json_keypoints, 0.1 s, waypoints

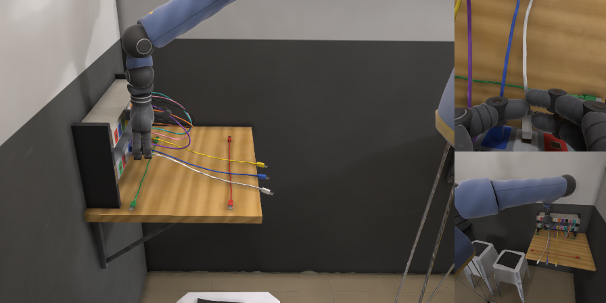R 856 -509 958, 5 -5 -100, -8 100 -5, 0, tips 0 -14 160, 15 3 161, -15 12 161. Base. Camera 593 594 1557, 0 -88 -47, -100 -1 1
{"arm": {"points": [849.6, -503.5, 1078.0, 856.4, -518.9, 958.8, 854.7, -499.0, 957.8], "thumb": [0.0, -13.8, 159.7], "index": [15.2, 3.1, 161.0], "middle": [-15.2, 12.3, 160.9]}, "base": [0.0, 0.0, 0.000]}

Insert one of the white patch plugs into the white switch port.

{"arm": {"points": [850.5, -497.6, 1076.2, 862.4, -518.3, 958.2, 860.1, -498.5, 956.2], "thumb": [0.0, -8.6, 156.6], "index": [15.2, 0.2, 158.9], "middle": [-15.2, 8.0, 158.7]}, "base": [0.2, 0.0, 0.001]}
